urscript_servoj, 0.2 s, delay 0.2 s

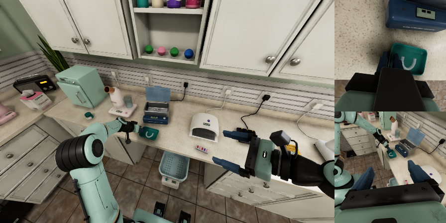R joints -26 -26 -12 110 30 61 97, 256 -103 358, 34 82 -46, 94 -28 19, 94. L joints 5 16 -22 103 35 29 -55, 431 347 24, 50 -19 -85, -1 -98 21, 19. Torso joints 282. Camera 33 23 707, 67 20 -71, 29 -96 0
servoj([-0.4518, -0.4471, -0.2151, 1.9139, 0.5298, 1.0723, 1.6856]) # right
rq_move(0) # right
servoj([0.0890, 0.2815, -0.3849, 1.7949, 0.6031, 0.5037, -0.9622]) # left
rq_move(203) # left
set_torso([0.282])

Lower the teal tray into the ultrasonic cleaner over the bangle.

servoj([0.0626, 0.2630, -0.4032, 1.7855, 0.5657, 0.5238, -0.9180]) # left
rq_move(255) # left
